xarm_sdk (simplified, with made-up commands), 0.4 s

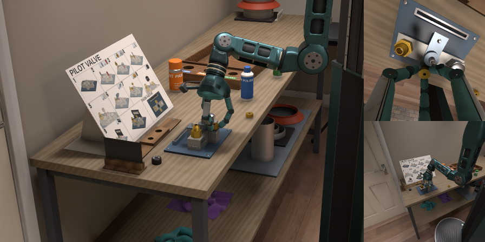R 363 -96 919, 0 0 -100, -78 -63 0, 25, tips 0 -21 152, 17 10 152, -17 10 152. Base. Camera 1010 1365 1636, -32 -86 -40, -93 36 -3
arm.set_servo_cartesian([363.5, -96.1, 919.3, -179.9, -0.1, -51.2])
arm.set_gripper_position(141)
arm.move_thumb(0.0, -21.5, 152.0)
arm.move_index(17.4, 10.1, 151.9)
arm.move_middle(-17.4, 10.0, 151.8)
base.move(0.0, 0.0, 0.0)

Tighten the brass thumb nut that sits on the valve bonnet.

arm.set_servo_cartesian([363.1, -96.4, 918.5, -180.2, 0.1, -88.0])
arm.set_gripper_position(29)
arm.move_thumb(0.0, -12.6, 148.3)
arm.move_index(5.9, 3.0, 146.4)
arm.move_middle(-6.3, 3.5, 146.2)
